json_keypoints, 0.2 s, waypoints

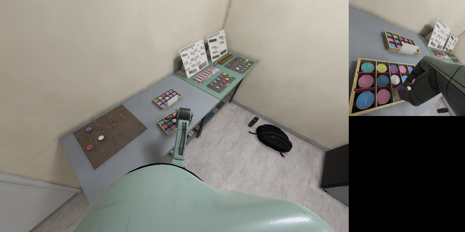R 576 -233 921, 1 0 -100, 94 -35 1, 5, tips 20 39 149, 21 72 150, 8 54 77, -13 51 68. Base. Head -20 52. Camera 101 -26 1635, 58 -21 -79, -34 -94 0
{"arm": {"points": [574.2, -233.1, 1041.3, 564.2, -228.5, 921.2, 587.3, -237.1, 921.5], "thumb": [19.7, 39.3, 149.1], "index": [21.2, 72.1, 150.4], "middle": [8.4, 53.9, 76.5], "ring": [-13.4, 51.4, 67.9]}, "base": [0.0, 0.0, 0.000], "head": [-0.350, 0.906]}

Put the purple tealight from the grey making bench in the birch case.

{"arm": {"points": [574.3, -233.0, 1021.3, 566.4, -229.3, 901.2, 585.1, -236.3, 901.4], "thumb": [19.8, 45.4, 147.1], "index": [22.2, 66.1, 148.4], "middle": [8.4, 53.2, 79.2], "ring": [-13.4, 50.4, 70.6]}, "base": [0.9, 0.0, 0.000], "head": [-0.348, 0.907]}
